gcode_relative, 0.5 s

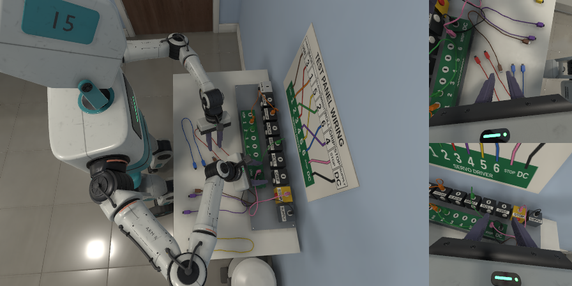R 533 -274 170, 71 -4 -71, -6 -100 0, 65. L 393 -95 112, -7 -34 -94, -99 -12 12, 33. Base. Camera 290 -431 1069, 10 34 -93, 96 -28 1

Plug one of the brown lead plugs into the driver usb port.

T1 G91 G1 X-41.8 Y-59.2 Z4.3 A-0.5 B-0.1 C3.6 S65.2
T2 G91 G1 X-11.1 Y-9.0 Z-35.4 A18.1 B-3.9 C5.9 S33.1
